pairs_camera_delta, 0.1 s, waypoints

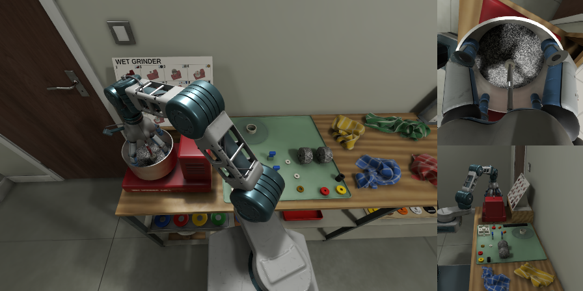R -284 8 744, -1 61 79, 36 -74 57, 158, tips 0 -89 159, 88 0 159, 0 88 159, -89 0 159. Base. Camera 773, 0 -62 -79

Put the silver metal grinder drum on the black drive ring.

position x=+1 y=+2 z=+1 rotation rx=-0.2 ry=+0.6 rz=+0.3 grip=+3 thumb thumb_x=+0 thumb_y=-55 thumb_z=-45 index index_x=+63 index_y=+0 index_z=-60 middle middle_x=+0 middle_y=+63 middle_z=-60 ring ring_x=-62 ring_y=+0 ring_z=-61 | base forward=+0 left=+0 turn_left=+0.0
